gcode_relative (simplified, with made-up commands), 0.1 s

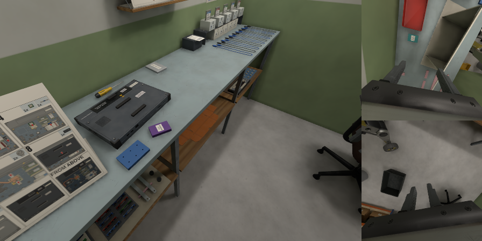R 341 -500 976, 0 0 -100, 100 -8 0, 27. L 304 595 1159, 0 0 -100, -63 -77 0, 80. Base. Camera 120 -2 1315, 69 -2 -72, -3 -100 0

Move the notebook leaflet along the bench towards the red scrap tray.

M2
